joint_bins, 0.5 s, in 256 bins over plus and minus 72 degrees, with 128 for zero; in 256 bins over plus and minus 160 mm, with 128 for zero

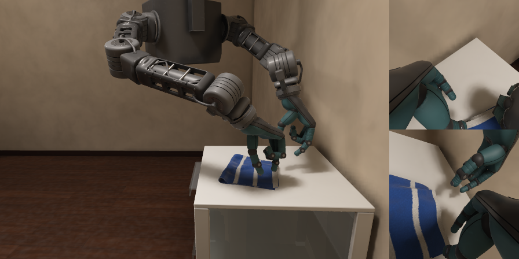R joints 67 28 -80 55 107 -50 -74, 675 -137 929, 20 -1 -98, 13 99 2, 13, tips 15 27 125, 15 67 126, 6 44 74, -10 40 66. L joints 61 2 -64 56 37 -81 97, 651 -37 956, -10 -42 -90, -68 -63 37, 25, tips 15 -19 124, 15 -74 125, 6 -44 75, -10 -40 66. Torso joints 445. Base. Camera 1114 -579 1209, -84 46 -28, 49 87 -4

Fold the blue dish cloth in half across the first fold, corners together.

127 122 129 120 127 128 118 36 128 128 128 128 128 128 128 128 128 128 128 128 128 128 128 128 128 128 128 65 128 128 128 128 128 128 128 128 128 128 128 128 128 128 128 128
